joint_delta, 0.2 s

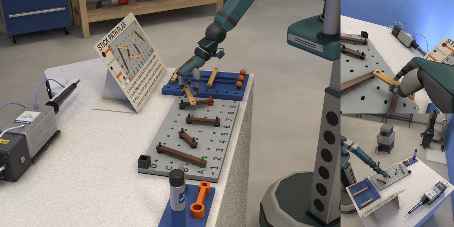R joints -84 53 83 5 20, 107 694 999, -20 9 -98, 37 93 1, 5, tips 16 32 124, 16 60 126, 6 45 63. Torso joints 768. Base. Camera -1162 1550 1774, 75 -45 -49, -54 -84 -4

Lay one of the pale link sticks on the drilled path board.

R491539439516500495t501510497i501489497m500500500 B500500500
